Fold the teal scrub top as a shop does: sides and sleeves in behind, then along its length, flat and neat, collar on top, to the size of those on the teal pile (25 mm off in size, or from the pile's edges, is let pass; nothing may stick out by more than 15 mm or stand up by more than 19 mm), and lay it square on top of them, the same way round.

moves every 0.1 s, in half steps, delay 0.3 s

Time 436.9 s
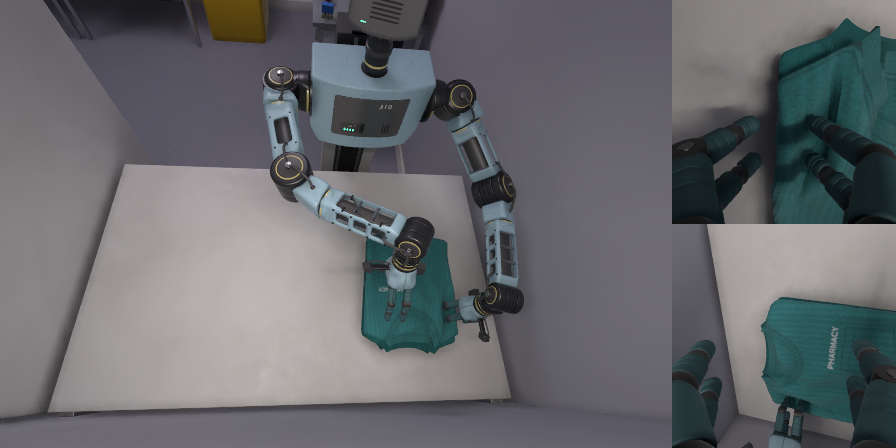C564 R553701300501597474497526596112t519434631i519566631m481566631r481434631e488659355 L615744296489599499401489496035t519526631i519475630m481475630r481524630e627686373

L501436502
L497430499
L497430497e491478484
L497432493
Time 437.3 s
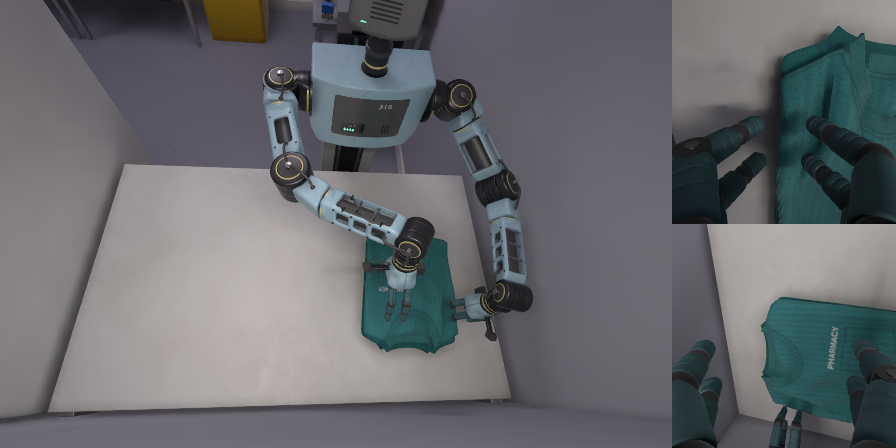C564 R553701300501597474497526596112t519434631i519566631m481566631r481434631e488659355 L616736296489599499401489496037t519527631i519474631m481474631r481526631e629683373

L496440491
L496450491
L496466495
hold
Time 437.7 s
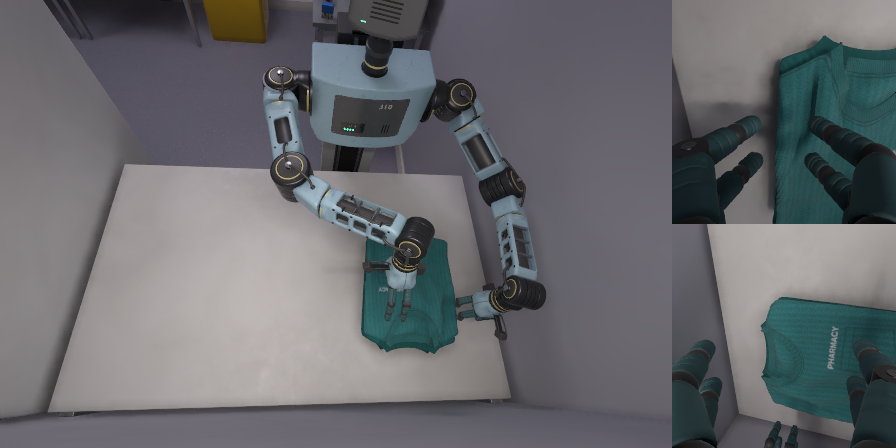C564 R553701300501597474497526596112t519434631i519566631m481566631r481434631e488659355 L616725295489599499401489496039t519528631i519473631m481473631r481527631e628680371

hold
hold
hold
L497498503499494498500t500505500i500494500m500494500r500506500
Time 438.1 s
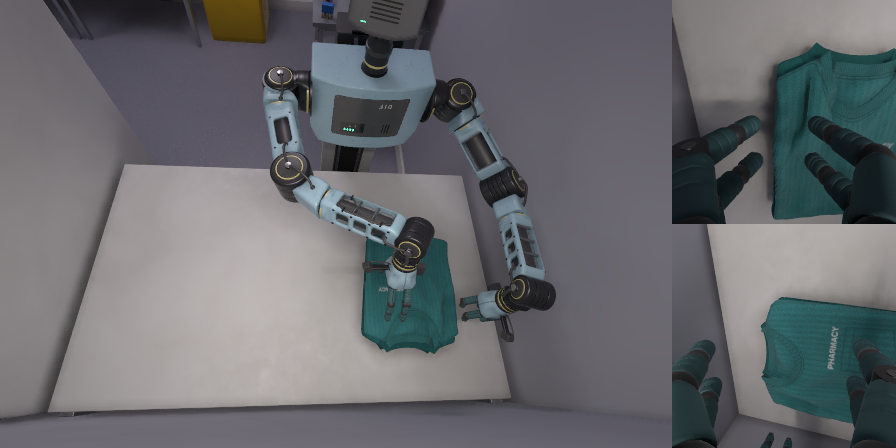C564 R553701300501597474497526596112t519434631i519566631m481566631r481434631e488659355 L616720294489599499401489496039t519528631i519473631m481473631r481527631e627678370

L495498502501486497500
L493498503502478499500
L491498504502474499500t500502500
L491500504502470499500
L491500504501468497500
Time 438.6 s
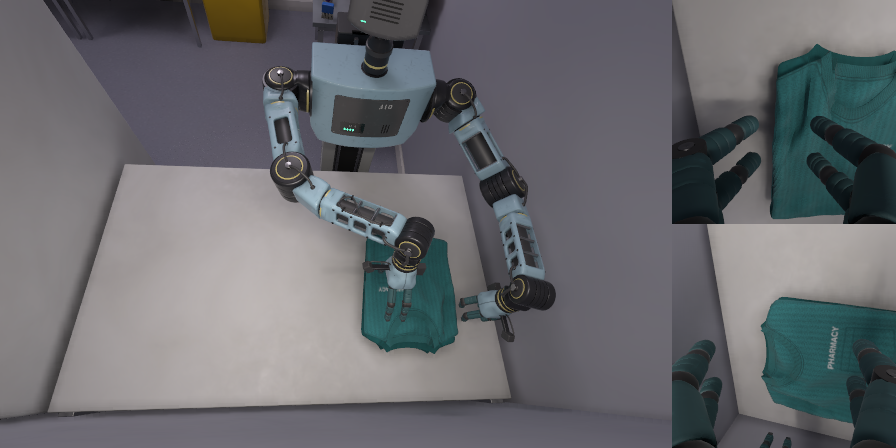C564 R553701300501597474497526596112t519434631i519566631m481566631r481434631e488659355 L615720294490599499401490492047t519532631i519469631m481469631r481531631e627678370

L491502504501464497500
L491502504501462497500
L488502503502460499500
L488502503504458498500
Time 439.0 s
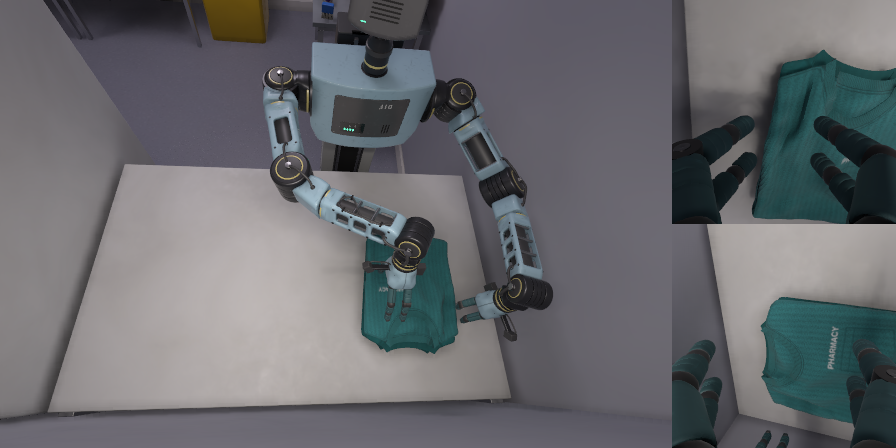C564 R553701300501597474497526596112t519434631i519566631m481566631r481434631e488659355 L614720294491600499404491475049t519533631i519467631m481467631r481533631e627679370

L488504503504456498500
L488506503503454497500
L488508503501454497500
L486510504501454497500
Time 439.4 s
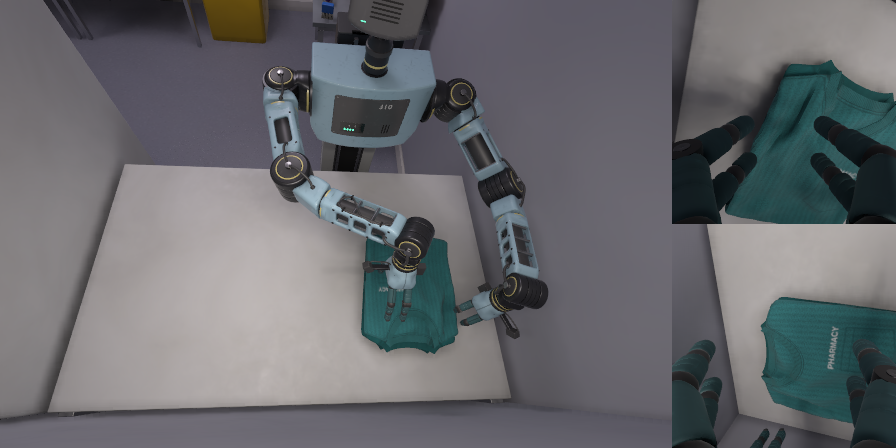C564 R553701300501597474497526596112t519434631i519566631m481566631r481434631e488659355 L613721294492600498412492454049t519533631i519467631m481467631r481533631e627680370

L486512504503452497500
L486512504503452497500
L486514504503452497500
L486516504502452499500
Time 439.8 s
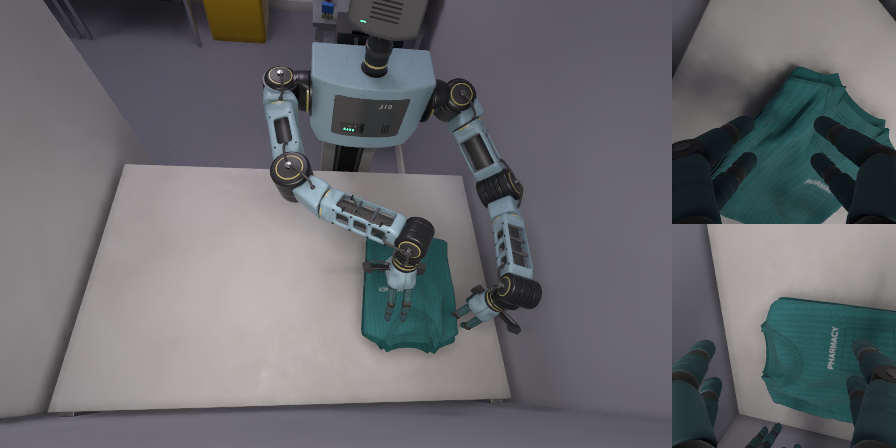C564 R553701300501597474497526596112t519434631i519566631m481566631r481434631e488659355 L611723294494600497427494432049t519533631i519467631m481467631r481533631e626681370

L486516504502454499500
L488518503504454498500e480512494
L487520501503454497500e478514495
L486520502503456497500
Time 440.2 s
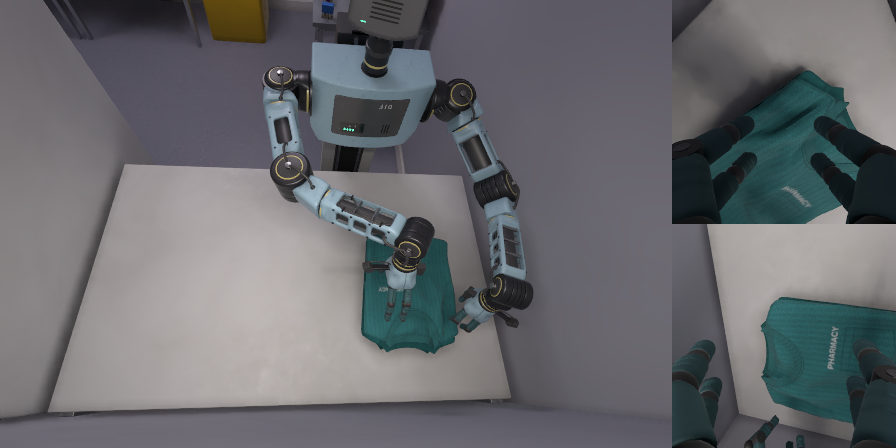C564 R553701300501597474497526596112t519434631i519566631m481566631r481434631e488659355 L609725294496600498448496415049t519533631i519467631m481467631r481533631e625683370

L486522502501458497500
L488522503501460497500
L488522503501462497500
L490522502502464499500
